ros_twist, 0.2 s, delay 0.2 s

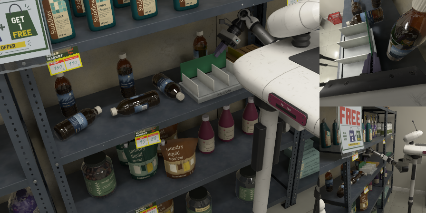R 798 -111 1106, 1 75 -66, 100 -1 1, 3. Base. Camera -581 787 1881, 78 -32 -54, -44 -89 -10

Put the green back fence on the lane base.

twist: {linear: {x: -0.004, y: 0.002, z: -0.009}, angular: {x: 0.04, y: 0.02, z: 0.00}}
gripper: {position: 0.000}
cmd_vel: {linear: {x: 0.000, y: 0.000}, angular: {z: 0.00}}
